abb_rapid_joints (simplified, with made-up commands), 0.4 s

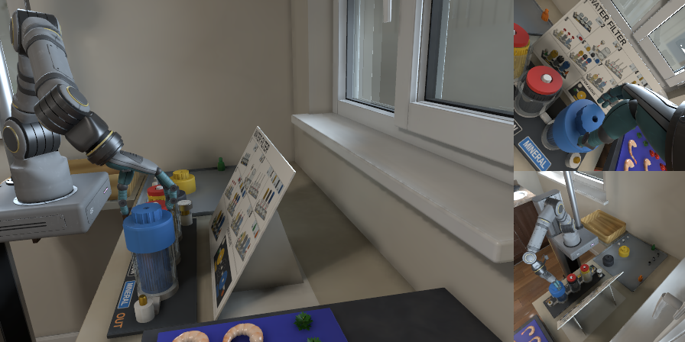R joints 40 23 -25 100 55 58 -101, 364 -326 190, 0 0 -100, 99 16 0, 66, tips 12 0 105, 17 78 105, 3 79 105. Torso joints 562. Base. Camera 484 -1009 449, 12 95 -29, 99 -14 -5
MoveAbsJ [39.6,23.2,-24.6,100.5,54.6,58.1,-101.2], v10, fine, tool0;
g_MoveTo 66.1;
Set_thumb [12.5,0.0,104.6];
Set_index [17.3,78.4,105.3];
Set_middle [3.4,78.9,105.5];
Set_torso [561.9];
Set_base [0.0,0.0,0.0];

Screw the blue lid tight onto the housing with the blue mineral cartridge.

MoveAbsJ [48.1,45.0,-16.3,65.6,39.7,96.4,-133.4], v400, fine, tool0;
g_MoveTo 66.2;
Set_thumb [12.3,0.1,104.6];
Set_index [17.3,78.2,105.3];
Set_middle [3.4,78.7,105.5];
